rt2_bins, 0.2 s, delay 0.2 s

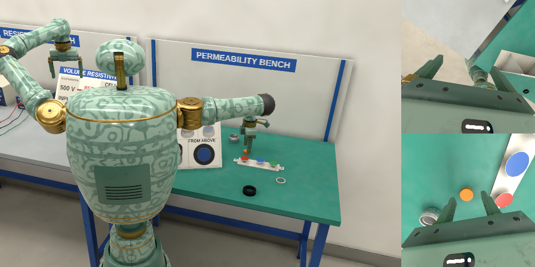R 391 -570 41, -1 0 -100, -100 2 1, 58. L 479 275 399, 0 0 -100, 0 -100 0, 110. Base. Camera -1149 -109 976, 87 -12 -48, -12 -99 3

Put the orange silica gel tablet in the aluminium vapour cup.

0 128 128 123 128 128 128 121 128 128 128 128 128 128 0 128 128 128
